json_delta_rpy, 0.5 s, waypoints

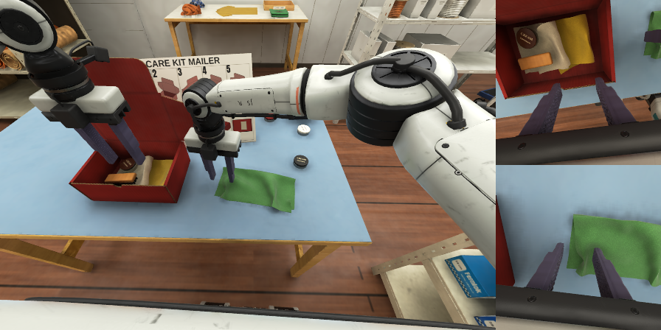R 469 100 41, -1 -4 -100, -14 -99 4, 50. L 417 310 172, 0 0 -100, 0 -100 0, 58. Base. Head 3 50. Camera 146 4 492, 64 3 -77, 5 -100 0

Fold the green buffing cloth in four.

{"right": {"position": {"x": 0.9, "y": -0.3, "z": -27.7}, "rotation": {"roll": 0.2, "pitch": -0.2, "yaw": 0.0}, "grip": 0.41}, "left": {"position": {"x": 0.1, "y": -0.1, "z": -0.1}}, "head": {"pan": 0.1, "tilt": 0.0}}
